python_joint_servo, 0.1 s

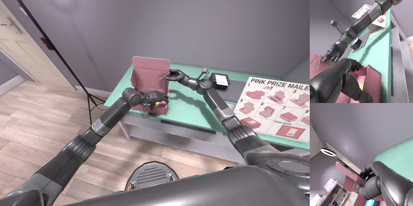R joints 30 36 -20 82 122 -41 10, 567 -172 1003, 2 100 -1, 100 -2 5, 19, tips 15 34 122, 21 66 124, 4 69 124, -13 69 121, -28 71 109. L joints 42 11 -51 95 49 -58 -23, 459 -112 875, 22 -21 -95, -22 94 -26, 91, tips 15 7 124, 21 -103 124, 4 -96 126, -13 -100 121, -28 -100 105. Torso joints 305. Base. Head -10 50. Camera 81 -16 1389, 61 -11 -79, -17 -98 0
right.servo_j([0.520, 0.623, -0.353, 1.424, 2.132, -0.722, 0.167])
right.gripper.move(0.019)
right.move_thumb(0.015, 0.034, 0.122)
right.move_index(0.021, 0.066, 0.124)
right.move_middle(0.004, 0.069, 0.124)
right.move_ring(-0.013, 0.069, 0.121)
right.move_little(-0.028, 0.071, 0.109)
left.servo_j([0.732, 0.185, -0.899, 1.652, 0.857, -1.019, -0.400])
left.gripper.move(0.091)
left.move_thumb(0.015, 0.007, 0.124)
left.move_index(0.021, -0.103, 0.124)
left.move_middle(0.004, -0.096, 0.126)
left.move_ring(-0.013, -0.100, 0.121)
left.move_little(-0.028, -0.100, 0.105)
torso.move(0.305)
base.move(0.000, 0.000, 0.000)
head.move(-0.174, 0.874)

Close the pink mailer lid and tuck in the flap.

right.servo_j([0.547, 0.596, -0.376, 1.404, 2.112, -0.709, 0.172])
right.gripper.move(0.017)
right.move_thumb(0.015, 0.033, 0.123)
right.move_index(0.021, 0.063, 0.123)
right.move_middle(0.004, 0.067, 0.124)
right.move_ring(-0.013, 0.064, 0.121)
right.move_little(-0.028, 0.067, 0.109)
left.servo_j([0.737, 0.181, -0.912, 1.633, 0.854, -1.040, -0.403])
left.gripper.move(0.077)
left.move_thumb(0.015, 0.006, 0.125)
left.move_index(0.019, -0.075, 0.127)
left.move_middle(0.009, -0.112, 0.124)
left.move_little(-0.028, -0.100, 0.104)
